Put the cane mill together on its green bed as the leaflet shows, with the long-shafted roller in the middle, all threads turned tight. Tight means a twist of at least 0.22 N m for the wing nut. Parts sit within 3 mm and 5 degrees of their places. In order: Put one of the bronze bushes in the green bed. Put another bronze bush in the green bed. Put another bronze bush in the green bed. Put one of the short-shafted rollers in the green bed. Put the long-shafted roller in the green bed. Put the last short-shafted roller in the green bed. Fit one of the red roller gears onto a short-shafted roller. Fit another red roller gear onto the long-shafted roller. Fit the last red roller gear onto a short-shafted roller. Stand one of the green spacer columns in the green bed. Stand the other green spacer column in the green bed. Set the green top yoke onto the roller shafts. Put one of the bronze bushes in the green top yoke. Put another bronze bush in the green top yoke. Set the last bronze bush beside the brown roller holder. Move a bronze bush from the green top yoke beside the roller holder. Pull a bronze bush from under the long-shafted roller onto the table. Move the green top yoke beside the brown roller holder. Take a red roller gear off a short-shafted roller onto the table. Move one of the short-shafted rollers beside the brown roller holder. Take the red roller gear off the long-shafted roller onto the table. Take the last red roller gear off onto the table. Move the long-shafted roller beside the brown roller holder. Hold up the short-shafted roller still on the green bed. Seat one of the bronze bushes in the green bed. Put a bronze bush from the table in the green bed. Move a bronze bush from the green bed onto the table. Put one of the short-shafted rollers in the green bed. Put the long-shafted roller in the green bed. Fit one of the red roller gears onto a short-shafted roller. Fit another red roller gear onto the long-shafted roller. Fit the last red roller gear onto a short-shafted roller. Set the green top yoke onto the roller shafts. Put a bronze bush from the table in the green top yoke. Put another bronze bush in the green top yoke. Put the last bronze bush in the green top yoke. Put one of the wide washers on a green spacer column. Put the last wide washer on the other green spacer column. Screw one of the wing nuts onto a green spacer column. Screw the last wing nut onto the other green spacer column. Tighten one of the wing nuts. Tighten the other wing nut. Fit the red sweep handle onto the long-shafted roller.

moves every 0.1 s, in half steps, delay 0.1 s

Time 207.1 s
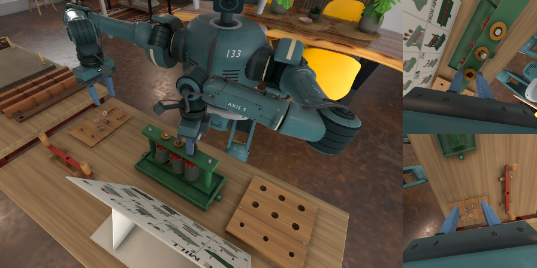C546 R420615400500600499448499415051e388575466 L494623355500600499523501597029e565576330

L502510500500474500500
L502510502
L502510502
L500510500e500498500
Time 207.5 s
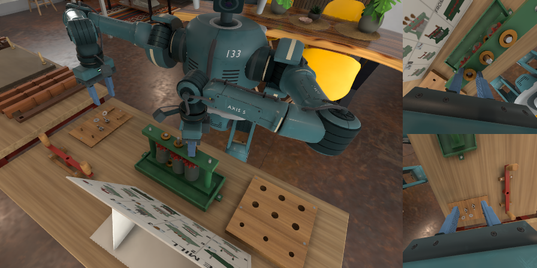C546 R420615400500600499448499415051e388575466 L495626355500600499505501600029e565576330

L500508500502500500500
L500510500
L500502500500500500500
hold
